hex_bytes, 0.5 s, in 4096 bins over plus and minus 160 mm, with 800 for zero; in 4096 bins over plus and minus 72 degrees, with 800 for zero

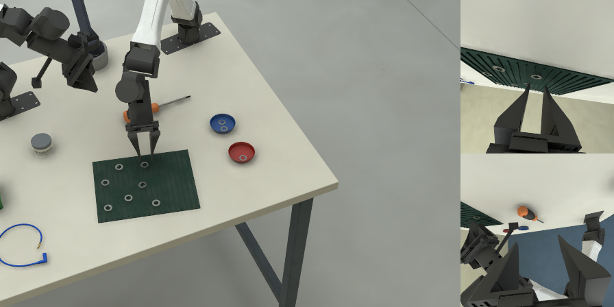R -338 1277 1427, 78 61 13, -22 8 97, 75. L -187 1366 1236, 13 72 -68, 98 1 20, 26. Camera 1398, 2 74 68, 100 -2 0

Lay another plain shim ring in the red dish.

8008008008008008000008347D5829800800800A53
